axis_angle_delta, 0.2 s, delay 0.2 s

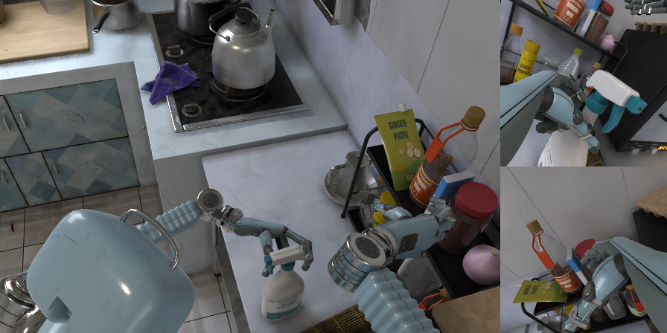R 499 -351 506, 78 46 -43, 43 -89 -16, 108, tips 16 23 126, 25 155 127, 7 155 127, -11 156 122, -28 156 103. L 456 -149 208, -77 -49 -41, -53 85 -2, 81, tips 16 -41 128, 25 -138 127, 6 -138 128, -9 -63 72, -21 -61 63. Camera -143 -274 1236, 63 23 -74, 37 -93 2

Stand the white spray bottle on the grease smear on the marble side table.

left position: -0.3 0.4 0.1; rotation: 0.03 0.06 1.00 1.3; gripper: 8.4; thumb: 0.1 0.2 0.0; index: 0.0 -0.1 0.1; middle: 0.0 -0.1 -0.1; ring: 0.0 0.0 -0.1; little: 0.0 0.0 0.0
